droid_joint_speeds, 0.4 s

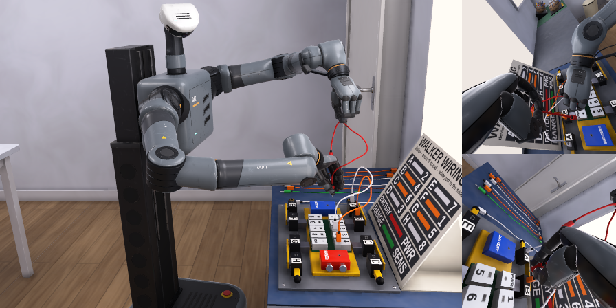R joints 30 69 -38 99 -70 40 108, 567 -152 135, 38 16 -91, 21 94 26, 0, tips 13 37 122, 24 54 126, 6 53 125, -13 47 121. L joints 89 44 -64 96 89 -63 15, 594 -73 314, 1 -1 -100, -52 85 -1, 0, tips 17 -39 108, 24 -50 109, 6 -45 63, -14 -42 56. Torso joints 557. Base. Camera 610 -1358 623, -26 92 -30, 97 26 -5

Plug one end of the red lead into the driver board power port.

[-0.13, -0.18, -0.08, -0.16, -0.01, -0.11, -0.26, 1.00, -0.005, -0.017, 0.012, 0.002, 0.011, 0.008, 0.000, 0.003, 0.003, 0.000, 0.000, 0.000, -0.19, -0.01, -0.12, 0.09, -0.21, 0.18, 0.05, 1.00, 0.000, 0.000, 0.000, 0.000, 0.000, 0.000, 0.000, 0.000, 0.000, 0.000, 0.000, 0.000, 0.001, 0.000, 0.000, 0.000]
